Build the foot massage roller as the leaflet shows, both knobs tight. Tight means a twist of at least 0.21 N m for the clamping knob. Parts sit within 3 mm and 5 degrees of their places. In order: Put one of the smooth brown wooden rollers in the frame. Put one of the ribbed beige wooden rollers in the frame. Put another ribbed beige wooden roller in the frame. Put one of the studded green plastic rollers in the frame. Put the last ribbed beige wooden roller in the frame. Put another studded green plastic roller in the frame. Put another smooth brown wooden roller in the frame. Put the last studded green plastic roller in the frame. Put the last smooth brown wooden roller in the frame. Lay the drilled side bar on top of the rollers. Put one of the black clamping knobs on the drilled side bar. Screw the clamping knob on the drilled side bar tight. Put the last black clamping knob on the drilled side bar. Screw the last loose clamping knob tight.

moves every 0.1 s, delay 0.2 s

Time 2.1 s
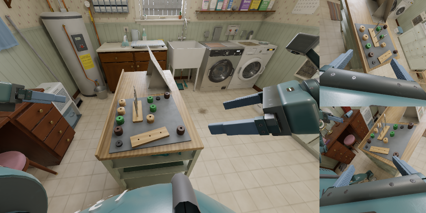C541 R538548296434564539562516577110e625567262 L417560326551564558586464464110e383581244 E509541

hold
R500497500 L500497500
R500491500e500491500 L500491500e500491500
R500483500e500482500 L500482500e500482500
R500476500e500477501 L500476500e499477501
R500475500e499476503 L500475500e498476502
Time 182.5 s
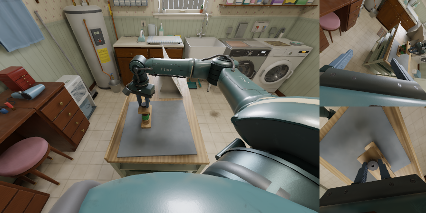C544 R484604356500600500417501555031e557547341 L374559244500564577589464530110e403579160 E468544

R500500501500555501500
R500500501500555500500
R500500501500556500500
R500500501500556500500
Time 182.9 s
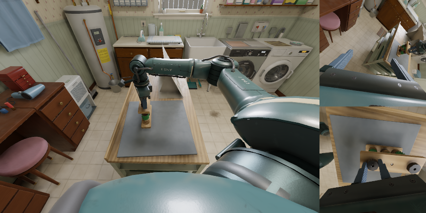C544 R483604356500600499474501596031e557547341 L374559244500564577589464530110e403579160 E468544

R500500501500555501500
R500500501500555501500e501499500
R500500501500556500500
R500500501500556500500
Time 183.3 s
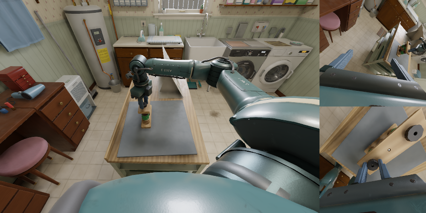C544 R483604356500600500561500579031e557549341 L374559244500564577589464530110e403579160 E468544

R500500501500555500500
R500500501500555501500
R500500501500556501500
R500500501500556501500
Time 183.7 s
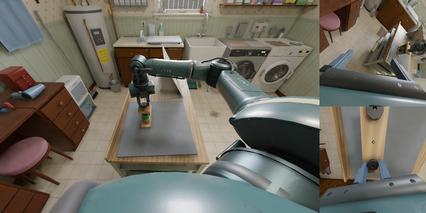C544 R483604356500600500600500509031e557550341 L374559244500564577589464530110e403579160 E468544

R500500501500556500500
R500500501500555500500
R500500501500555501500
R500500501500555501500e501500500
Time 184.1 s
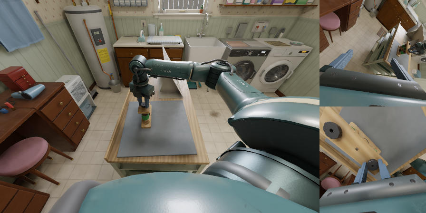C544 R483604356501600500581499441031e557551341 L374559244500564577589464530110e403579160 E468544

R501500501500552500500
R501500501501533500500
R500500500501512500500
hold
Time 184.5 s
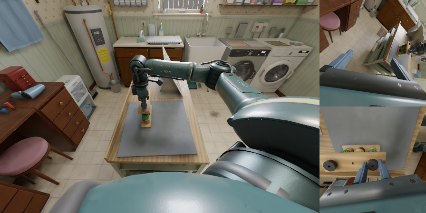C544 R483604356500600499518499402031e557551341 L374559244500564577589464530110e403579160 E468544

hold
R500500501500500500510
R500500501500500500509
R500500500
hold
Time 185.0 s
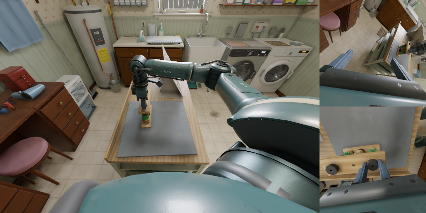C544 R483604356500600499513499401038e557552341 L374559244500564577589464530110e403579160 E468544

R500500500501496500500
R500500500500479500500
R500500500500460500500
R500500500500450500500
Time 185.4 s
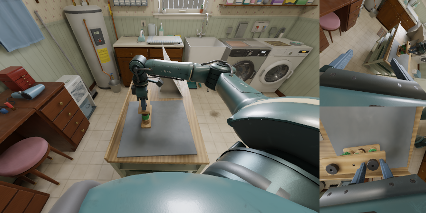C544 R483604356500600500519500402040e557552341 L374559244500564577589464530110e403579160 E468544

R500500500500448500500
R500500500500448500500
R500500500500449500500
R500500500501449500500
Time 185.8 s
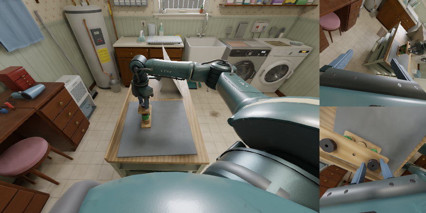C544 R483604356500600500574500432040e557551341 L374559244500564577589464530110e403579160 E468544

R500500500501448500500
R500500500500448499500
R500500500500448499500
R500500500500448500500
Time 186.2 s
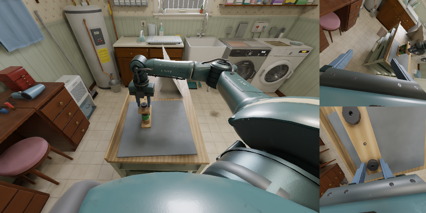C544 R483604356500600500599500512040e557550341 L374559244500564577589464530110e403579160 E468544

R500500500500448500500e500493501
R500500500501448500500
R500499500501449500500
R500500500500449500500
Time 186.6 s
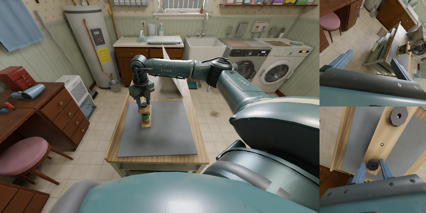C544 R483604356500600500563500578040e557548341 L374559244500564577589464530110e402579160 E468544

R500500500500448499500
R500500500500448499500
R500500500500448500500
R500500500500448500500
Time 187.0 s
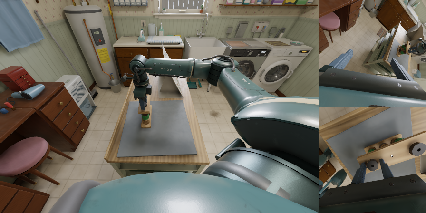C544 R483604356500600500501500600040e557547341 L374559244500564577589464530110e402579160 E468544

R500500500500448500500
R500500500500449500500
R500500500500452500500
R500500500501469500500
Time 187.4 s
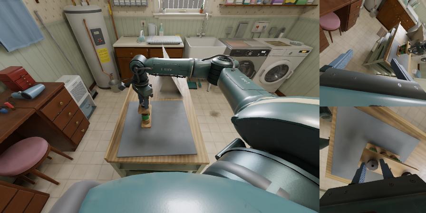C544 R483604356500600500425500566040e557547341 L374559244500564577589464530110e402579160 E468544

hold
hold
hold
R500500500500500500478
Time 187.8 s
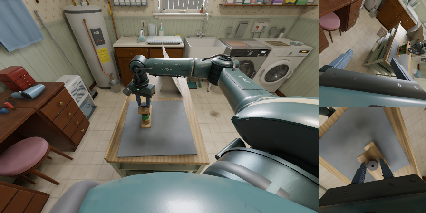C544 R483604356500600500406500534040e558547341 L374559244500564577589464530110e402579160 E468544

hold
hold
hold
R500500500499512500500
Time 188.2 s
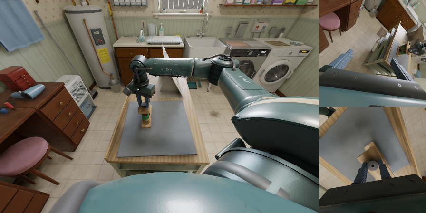C544 R483604356500600500406500534031e558547341 L374559244500564577589464530110e402579160 E468544

R500500500499532500500
R500501500500547500500
R500501500500551500500e499500500
R500501500500552500500
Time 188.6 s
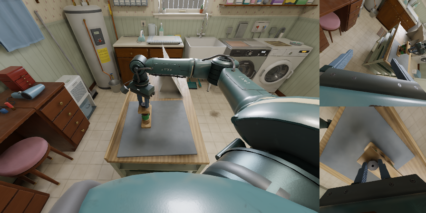C544 R483604356500600500421500561031e557547341 L374559244500564577589464530110e402579160 E468544

R500501500500552500500
R500501500500552501500
R500502500500552501500
R500502500499552501500
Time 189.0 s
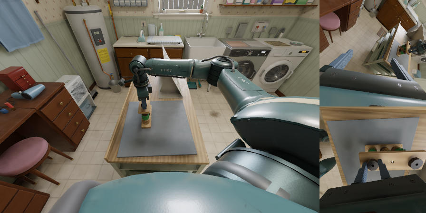C544 R484604356500600500486500599031e557548341 L374559244500564577589464530110e403579160 E468544

R500502501499552501500
R500502501500552500500e500500500
R500502501500552500500
R500503501500547501500
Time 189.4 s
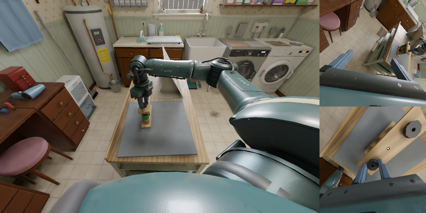C544 R484604356500600500559500581031e557549341 L374559244500564577589464530110e403579160 E468544

R500503501500537501500
R500503501500524500500
R500502501500511500500
hold
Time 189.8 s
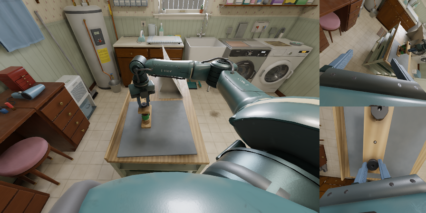C544 R483604356500600500595500530031e557549341 L374559244500564577589464530110e402579160 E468544

hold
R500502501500510500500
R500502501500518500500
R500502501500517501500
